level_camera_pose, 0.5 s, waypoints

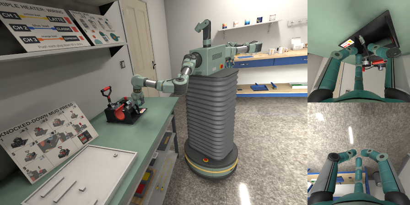R 843 394 1723, 0 100 0, -58 0 81, 14, tips 0 -15 147, 13 8 146, -13 7 146. L -189 418 1029, -20 89 42, -57 24 -79, 22, tips 0 34 146, 10 -6 146, -10 -6 146. Base. Camera 1372, -6 38 92, 99 15 0
R711598681500600500442500581014t500500500i500500500m500500500 L453605507480589542443524421022t500500500i500500500m500500500 B500500500

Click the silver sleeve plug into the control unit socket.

Ri500501500m500501500 L450615512485588545440528425022
